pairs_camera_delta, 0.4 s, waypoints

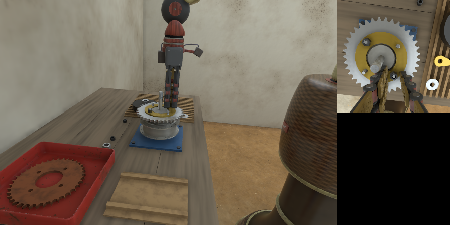R 6 -42 662, -5 91 40, -7 -40 91, 23. Camera 356, 6 -91 -40

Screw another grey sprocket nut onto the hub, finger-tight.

position x=+0 y=+0 z=+0 rotation rx=+0.9 ry=-21.1 rz=-9.3 grip=-1
